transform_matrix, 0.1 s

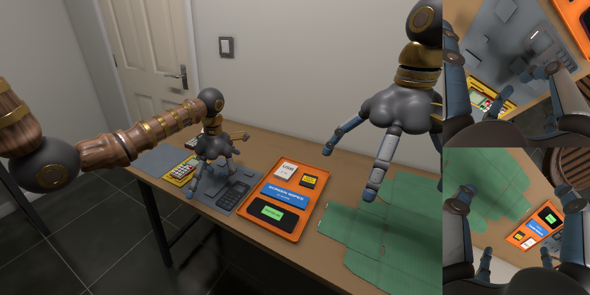R 623 -267 1045, 0 0 -100, 0 100 0, 195, tips 0 -110 179, 109 0 179, 0 109 179, -109 0 179. L 575 178 841, 3 2 -100, 4 -100 -2, 23, tips 0 21 163, 142 0 161, 0 -22 163, -143 0 161. Base. Camera 105 -255 1358, 64 55 -53, 63 -78 -5
right matrix: -1.000 0.000 -0.001 0.623 0.000 1.000 0.001 -0.267 0.001 0.001 -1.000 1.045; gripper: 0.195; thumb: 0.000 -0.110 0.179; index: 0.109 0.000 0.179; middle: 0.000 0.109 0.179; ring: -0.109 0.000 0.179
left matrix: 0.999 0.042 0.026 0.575 0.042 -0.999 0.019 0.178 0.027 -0.018 -0.999 0.841; gripper: 0.023; thumb: 0.000 0.021 0.163; index: 0.142 0.000 0.161; middle: 0.000 -0.022 0.163; ring: -0.143 0.000 0.161
base: 0.000 0.000 0.000

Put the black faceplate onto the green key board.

right matrix: -1.000 0.001 -0.002 0.623 0.001 1.000 0.001 -0.267 0.002 0.001 -1.000 1.045
left matrix: 0.999 0.034 0.039 0.565 0.034 -0.999 0.007 0.123 0.040 -0.005 -0.999 0.841; gripper: 0.020; thumb: 0.000 0.019 0.163; index: 0.146 0.000 0.158; middle: 0.000 -0.020 0.163; ring: -0.146 0.000 0.158
